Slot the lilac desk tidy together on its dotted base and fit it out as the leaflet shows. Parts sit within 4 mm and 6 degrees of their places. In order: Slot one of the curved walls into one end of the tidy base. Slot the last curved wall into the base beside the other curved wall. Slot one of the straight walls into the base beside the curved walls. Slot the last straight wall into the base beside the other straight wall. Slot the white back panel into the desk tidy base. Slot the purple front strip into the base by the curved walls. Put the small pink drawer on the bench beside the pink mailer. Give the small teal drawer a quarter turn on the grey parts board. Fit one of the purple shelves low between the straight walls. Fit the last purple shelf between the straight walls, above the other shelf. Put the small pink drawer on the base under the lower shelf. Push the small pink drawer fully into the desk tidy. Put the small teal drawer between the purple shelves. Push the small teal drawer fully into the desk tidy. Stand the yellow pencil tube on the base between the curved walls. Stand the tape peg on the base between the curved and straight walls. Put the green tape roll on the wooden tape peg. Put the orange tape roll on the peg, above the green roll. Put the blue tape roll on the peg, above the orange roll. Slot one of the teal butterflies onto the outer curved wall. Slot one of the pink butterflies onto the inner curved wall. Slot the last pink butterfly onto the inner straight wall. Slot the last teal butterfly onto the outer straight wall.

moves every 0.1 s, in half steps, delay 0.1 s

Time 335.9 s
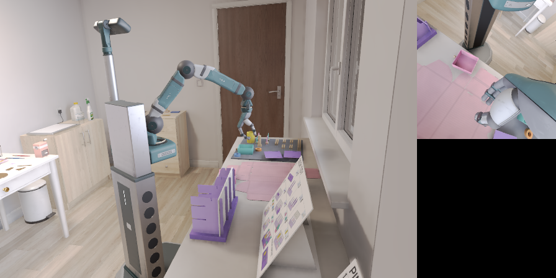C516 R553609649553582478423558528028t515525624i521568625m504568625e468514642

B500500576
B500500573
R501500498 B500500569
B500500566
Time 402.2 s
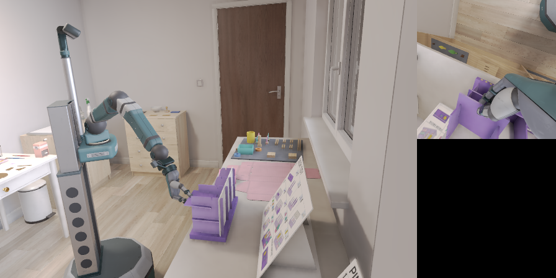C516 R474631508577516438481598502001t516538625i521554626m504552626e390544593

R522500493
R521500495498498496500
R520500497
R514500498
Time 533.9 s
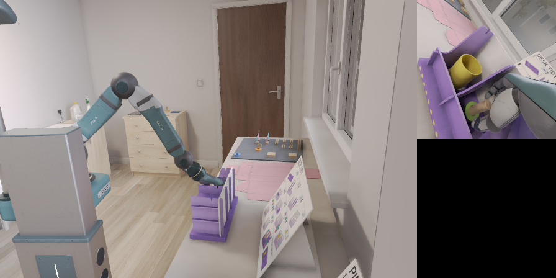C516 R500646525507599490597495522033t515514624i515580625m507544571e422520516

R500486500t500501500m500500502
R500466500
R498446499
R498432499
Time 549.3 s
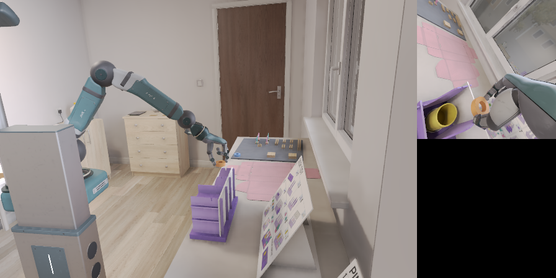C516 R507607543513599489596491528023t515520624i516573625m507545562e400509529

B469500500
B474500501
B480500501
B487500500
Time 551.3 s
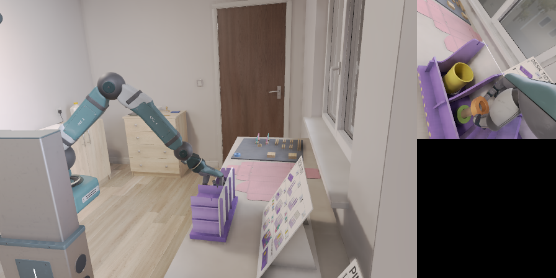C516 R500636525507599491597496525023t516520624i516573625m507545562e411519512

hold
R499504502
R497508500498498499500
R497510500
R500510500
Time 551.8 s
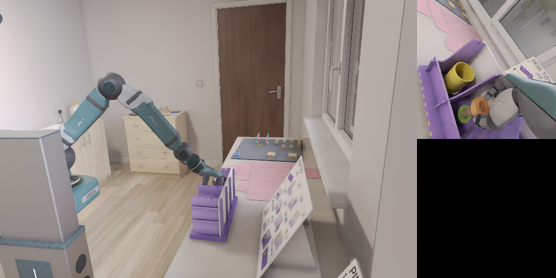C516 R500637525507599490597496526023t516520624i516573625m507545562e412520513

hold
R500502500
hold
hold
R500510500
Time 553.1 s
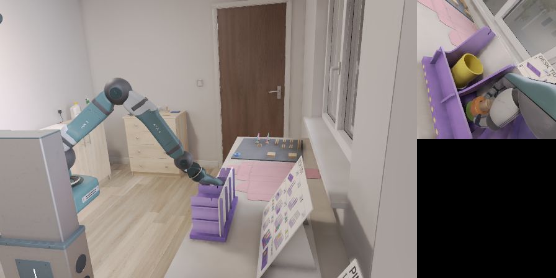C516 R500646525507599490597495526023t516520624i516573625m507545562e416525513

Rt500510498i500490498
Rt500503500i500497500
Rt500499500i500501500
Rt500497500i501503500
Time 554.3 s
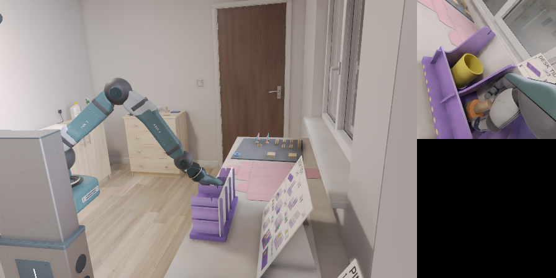C516 R500646525507599490596495526032t515514624i515579625m507543572e416524513

R500458500
R500438500
R500426500
R500424500
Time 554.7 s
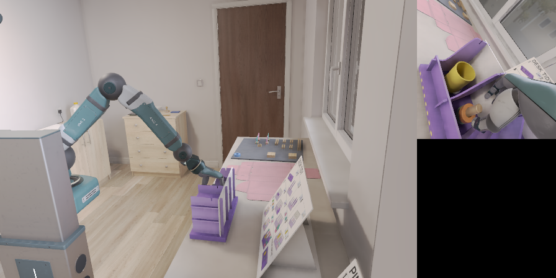C516 R500636525508599490596495526032t515514624i515579625m507543574e412520513

R500426500
R500436500
R500450500
R500474500
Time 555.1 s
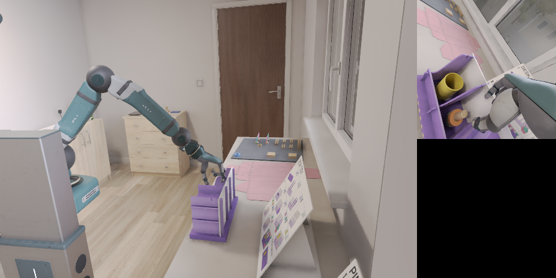C516 R500621525508599490596495526032t515514624i515579625m507543574e403513512

hold
hold
hold
hold
R504476508500498500500t500497500i500503500
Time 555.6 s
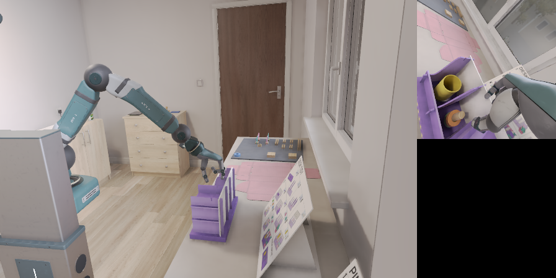C516 R500619525507599490596495526032t515514624i515579625m507543574e401511511

R511456523500496500500
R522462555500490497500i500503500
R536482584500484497500
R544496597500484497500
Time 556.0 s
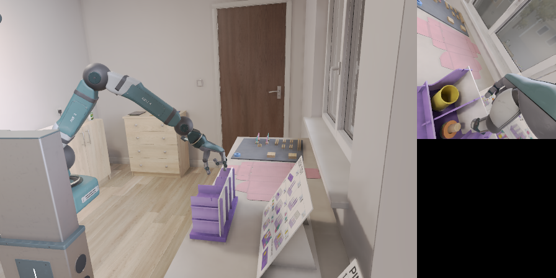C516 R503612534509599490595494531036t515512624i515582625m507543574e400511513

R544500600501484498500
R542500603500484497500
R542500603501484496500
R542504603501486496500
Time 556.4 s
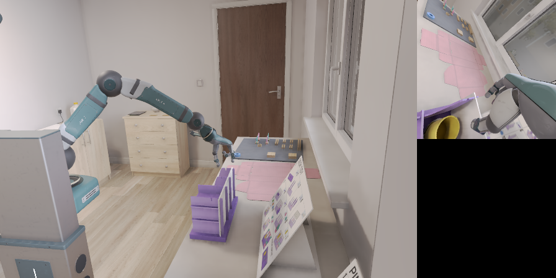C516 R514611555511599491590494543036t515511624i515582625m507543574e408518521

R542508603502486497500
R541524598501488496500
R538544588501488496500
R529570570502492497500
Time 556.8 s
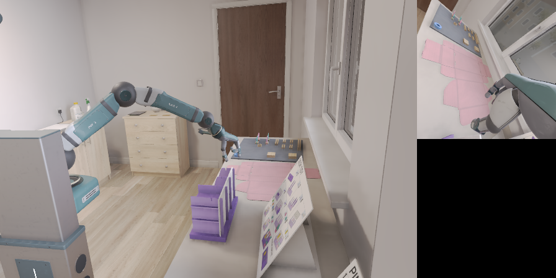C516 R523615576514599492585492552036t515511624i515582625m507543574e416529530

R519590550502494497500
R510602527
R505604511
R500588503
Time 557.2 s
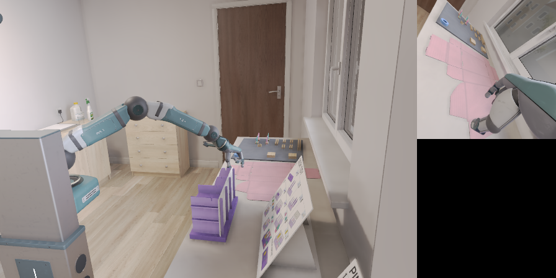C516 R527635585515599493583491555036t515511624i515582625m507543574e424545537

R499566502
R497534500
R498512499
hold
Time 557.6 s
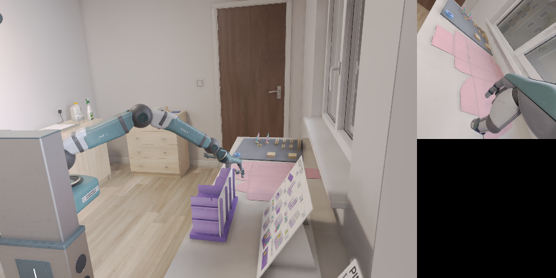C516 R527647585516599494583490555036t515511624i515582625m507543574e427553539

hold
hold
B504500501
B512500501
B521500502
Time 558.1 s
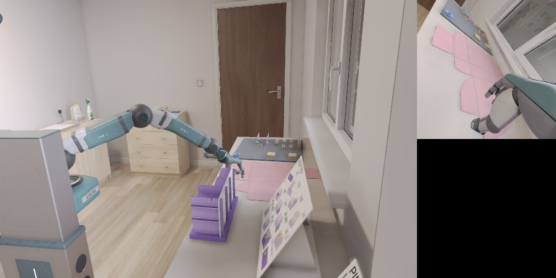C516 R527647586516599494583490555036t515511624i515582625m507543574e427553539

B529500502
B537500503
B545500503
B551500503
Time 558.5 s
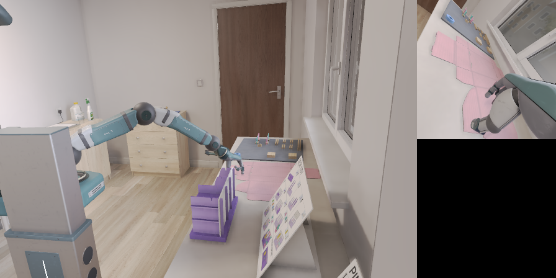C516 R528646599516599494583490555036t515511624i515582625m507543574e429553552

B557500504
B562500505
B564500505
B567500505
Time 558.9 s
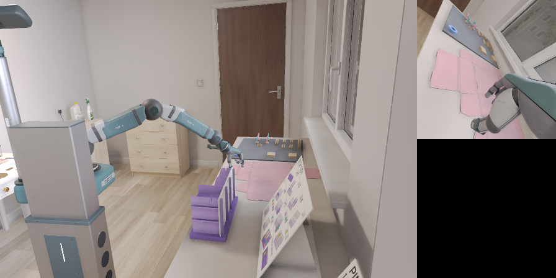C516 R531647625516599494582490556036t515511624i515582625m507543574e432553577

B569501505
B570501506
B569500504
B566500503
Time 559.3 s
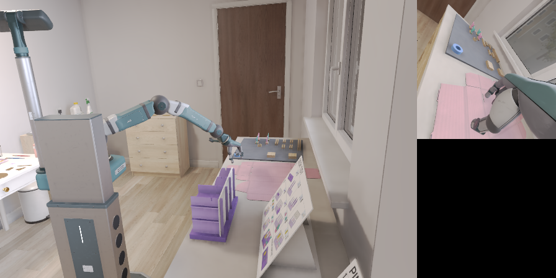C516 R534647658516599494581490558036t515511624i515582625m507543574e436553608

B563500504
B559500505
B554500504
B548500504
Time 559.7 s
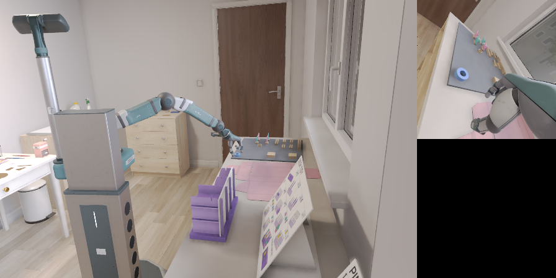C516 R536647688516599494580490559036t515511624i515582625m507543574e439553636

B541500503
B533500503
B525500502
B517500501
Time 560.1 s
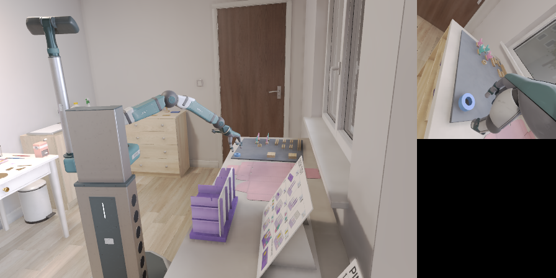C516 R537647708516599494580490559036t515511624i515582625m507543574e440553655

B508500500
hold
hold
R502520497 B500500500
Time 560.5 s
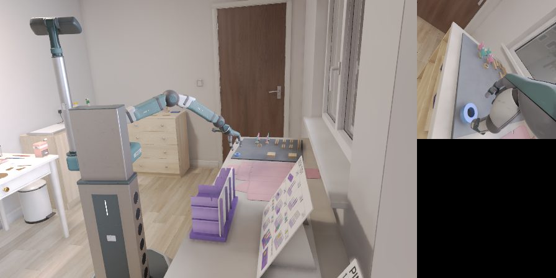C516 R538647713516599495580490560036t515511624i515582625m507543574e441553660

R503544495500502500500
R503552495
R501544498
R498526499500500500500
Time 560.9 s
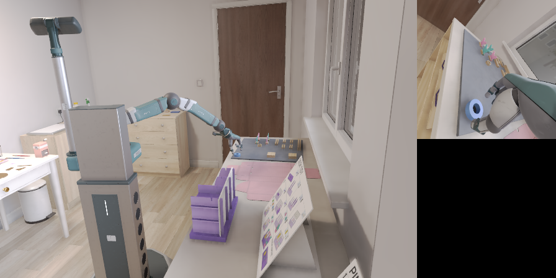C516 R538654712516599495580490559036t515511624i515582625m507543574e442558661

R500510500
R500500500
Rt500506500i500495500
hold
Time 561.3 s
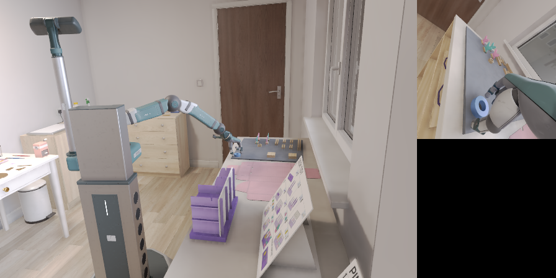C516 R538658712516599495580490559036t515511624i515582625m507543574e443560661

Ri500495500
Rt500504500i500495500
Rt500503500i500495500
Rt500503500i500495500
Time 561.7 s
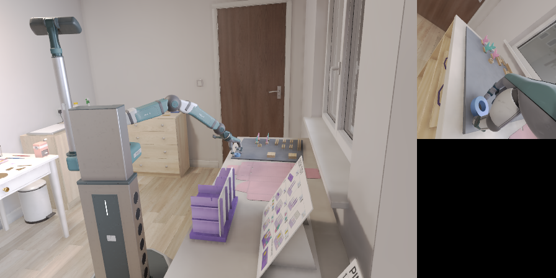C516 R538658712516599495580490559027t515517624i515576626m507543574e443560661

Rt500501500i500498500
Rt500506499i501494499m500500499
Rt500511498i501489498m500500497
Rt500513498i501487497
Rt501514498i501486497m500500497
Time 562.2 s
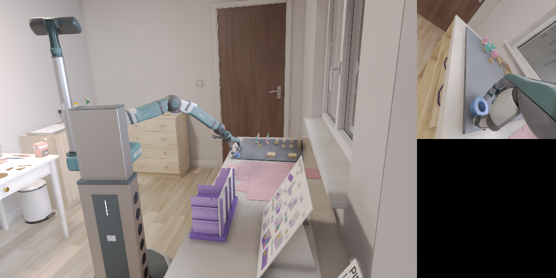C516 R538658712516599495580490559024t515519624i515573625m507543573e443560661

Rm500500497
Rm500500497
Rt501509499i502491499m500500497
Rt500506499i501494499m500500497
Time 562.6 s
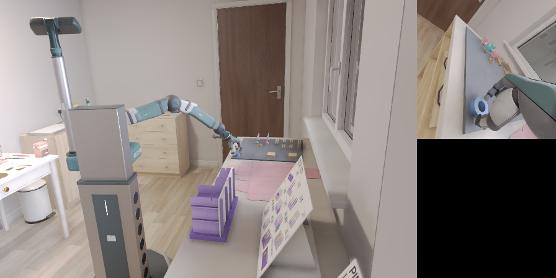C516 R538658712516599495580490559023t515520624i515572625m507543569e443560661

R500498500m500500497
R497484498m500501498
R492464494
R479448488i500495500
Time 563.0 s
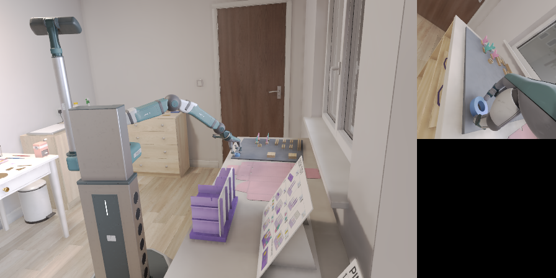C516 R538656712516599495580490559020t515522624i515570625m507544565e443559661

R468436480t500504500
R460428474t500504500i500496500
R459426471t500501501i500498501m500499510
R474454481t500502501i500498501
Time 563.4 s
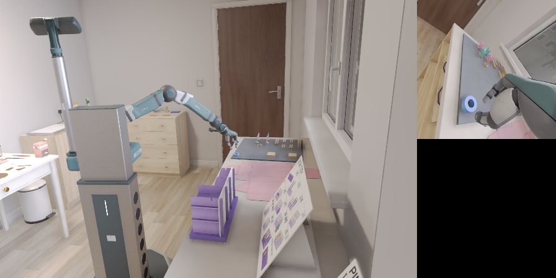C516 R531643708517598495580490559012t515527624i515565625m507544565e437543658

R490484493t500503500i500497500
Rt500505500i501494500
Rt500505500
Rt500504500i501495500
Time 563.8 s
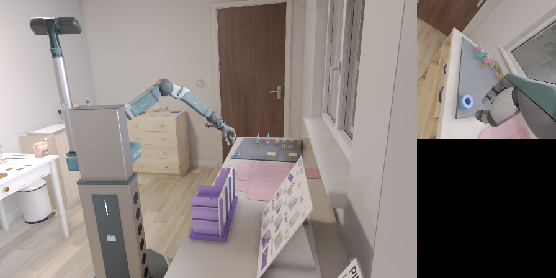C516 R528637705516599494580490559007t515530624i516561625m507543574e434537656

R500500500500500500500t500504500i500494500
Rt500504500i500495500
Rt499504500i500494499
Rt499500500i500498500
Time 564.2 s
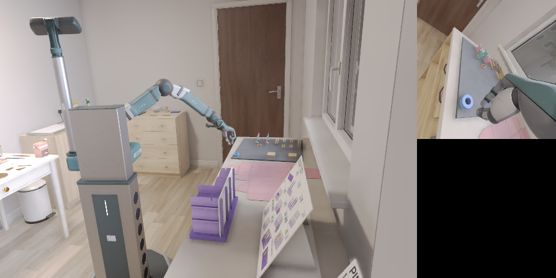C516 R528637705516599494580490559000t516535624i516555626m507543575e434537656

R505508506t500487500i499517500
R517518514t500474500i499526500
R525528523500498500500t500478500i499526499
R531536529
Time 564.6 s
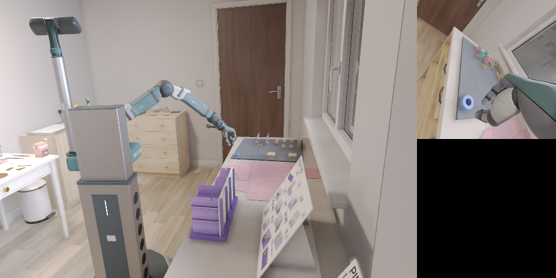C516 R530639707516599494580490559015t515524625i516566626m507543575e435540657

R530534526
R524528522
R512516514
hold
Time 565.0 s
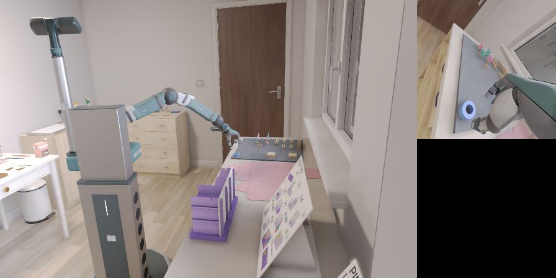C516 R536646712515599494580491560036t515512624i515582625m507543575e440551660

hold
hold
R502500501
R502506501
R500526500
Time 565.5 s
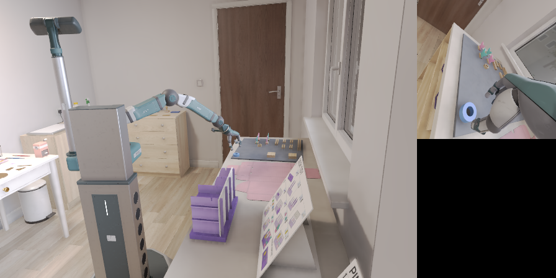C516 R537647713516599495580490560036t515511624i515582625m507543575e440552660

R500544500
R500552500
R498544499
R497524500
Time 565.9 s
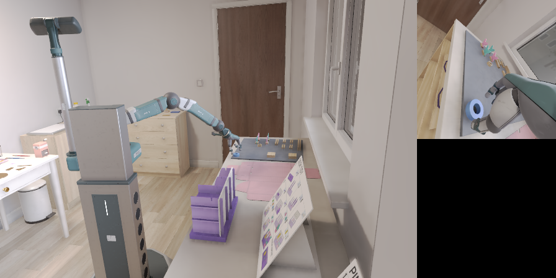C516 R537655713516599495580490560036t515511624i515582625m507543575e442557661

hold
R500500500
Rt500507500i500495500
hold
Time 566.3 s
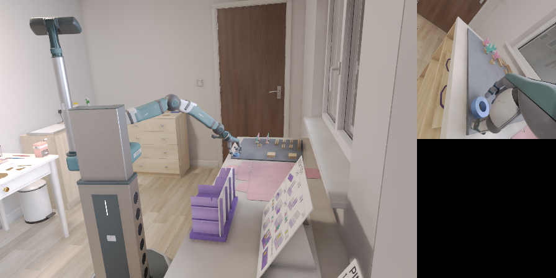C516 R536658713516599495580490560036t515512624i515582625m507543575e442559661

Ri500495500
Rt500504500i500495500
Rt500504500i500495500
Rt500504500i500495500
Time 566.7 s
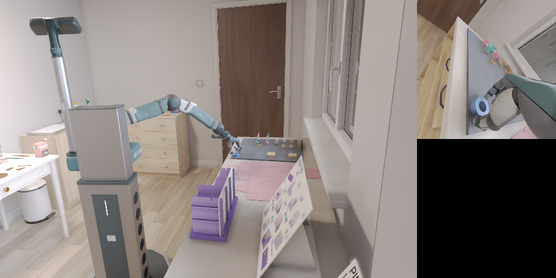C516 R537658713516599495580490560025t515519625i515575625m507543575e442559661

Rt500501500i500498500
Rt501506499i501493499m500500498
Rt501511498i501489498m500500497
Rt501513497i502487497m500500497
Rt501514497i502486497m500500497
Rm500500497
Rm500500497
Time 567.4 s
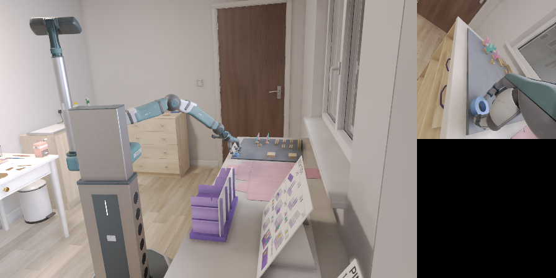C516 R537658713516599495580490560023t515520624i516573625m507543571e442559661

Rm500500497
hold
R500494500m500500497
R497478498
R490460493m500500497
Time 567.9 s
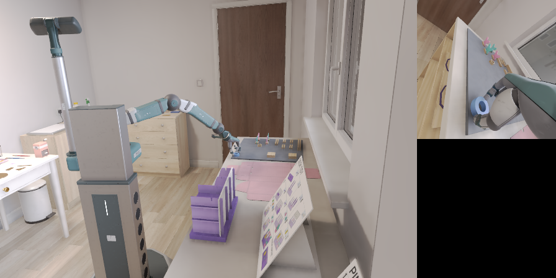C516 R536657713516599495580490560023t515520624i516573625m507543566e442559661

R479446485
R467436477
R461426472m500501499
R458422470
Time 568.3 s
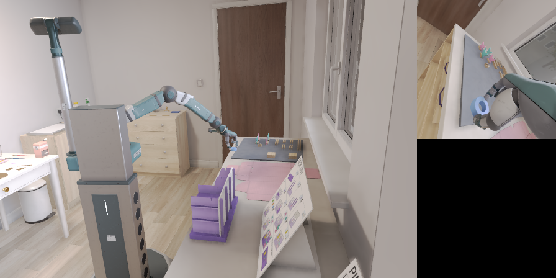C516 R531644709517598495580490560023t515520624i516573625m507543564e438547659

R456422469499502502500
R457422467
R457420467
R459420468499502502500
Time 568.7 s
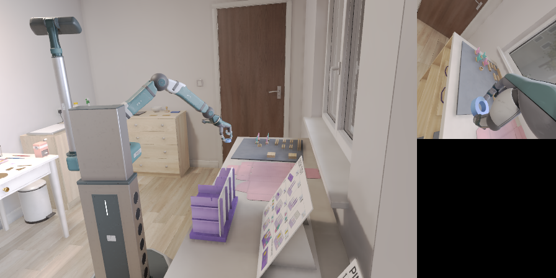C516 R521627702517598495580490559023t515520624i516573625m507544563e429529653

R458422470
R461428472
R470442476
R480460483499502502500
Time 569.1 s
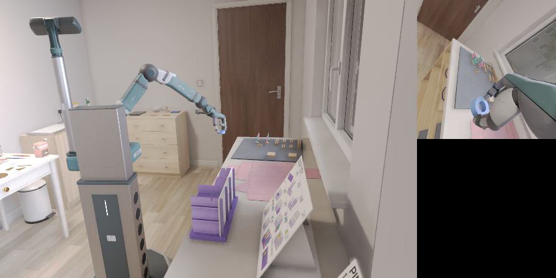C516 R513612697517598495581490558023t515520624i516573625m507544563e417516647

R491482491
hold
R500500500
hold
B499500500
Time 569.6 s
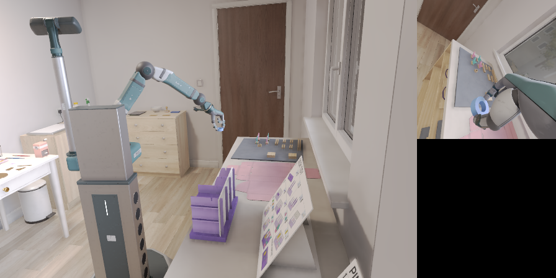C516 R511607695516599494581490558023t515520624i516573625m507544563e413512645

B494500498
B486500494
B478500490
B470500487
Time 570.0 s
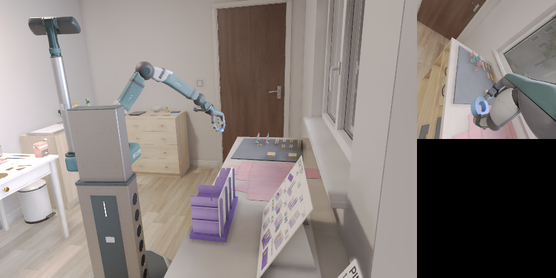C516 R511607689516599494582491557023t515520624i516573625m507544563e413512641

B462501484
B454501481
B448501480
R500498497 B443501478
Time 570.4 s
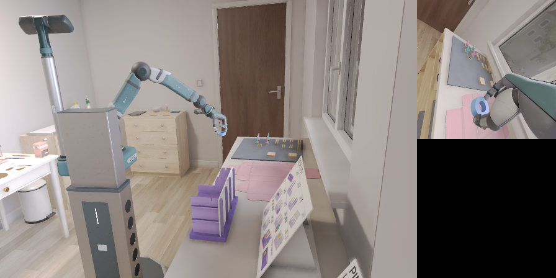C516 R513607664515599493584491553023t515520624i516573625m507544563e413512623

B439501475
B434502473
B432502472
B430502473
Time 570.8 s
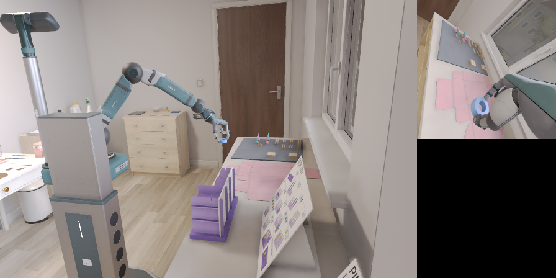C516 R513607624515599492588491546023t515520624i516573625m507544563e410512593

B431502473
B432502473
B433502474
B436501475
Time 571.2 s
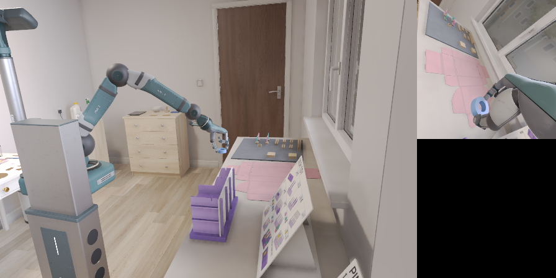C516 R509607582514599491592491538023t515520624i516573625m507544563e404512560

B440501477
B446501478
Rt502514497 B451501479
B457501482
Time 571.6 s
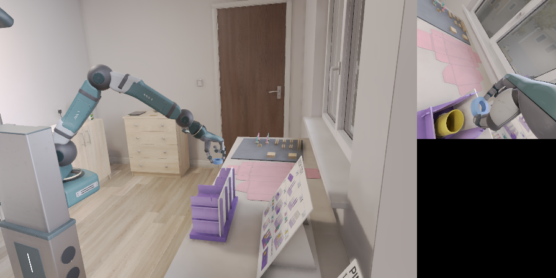C516 R503607547513599490594490531023t515520624i516573625m507544563e396512531

R499500502 B465501486
B473500490
B481500494
B489500496
